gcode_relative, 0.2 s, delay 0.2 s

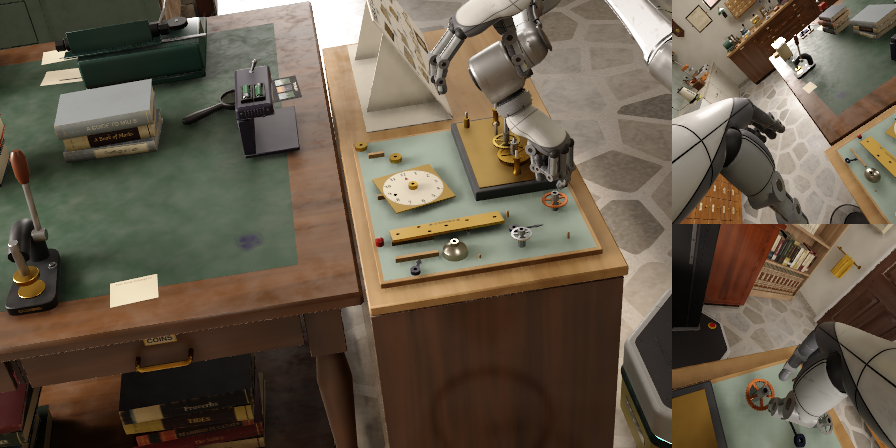R 481 52 87, -1 0 -100, -65 76 0, 14, tips 15 29 134, 17 72 136, 7 47 81, -11 43 71. L 633 239 434, 0 0 -100, -100 0 0, 104, tips 9 10 133, 25 -112 135, 6 -113 135, -11 -113 131. Base. Camera 861 1533 1172, 1 -80 -60, -99 8 -13

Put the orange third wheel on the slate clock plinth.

T1 G91 G1 X-1.6 Y-0.3 Z-2.8
